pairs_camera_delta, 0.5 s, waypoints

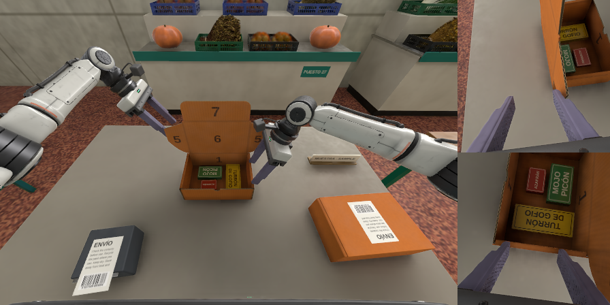R 91 63 571, -33 64 70, -1 -74 67, 79. L -221 -96 602, 51 56 65, 2 75 -66, 64. Base. Head 0 48. Camera 555, 0 -67 -74

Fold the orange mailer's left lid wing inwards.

R: position x=+2 y=+10 z=+11 rotation rx=+0.2 ry=+1.1 rz=-0.8 | L: position x=+27 y=+39 z=-34 rotation rx=-1.5 ry=+0.6 rz=+0.4
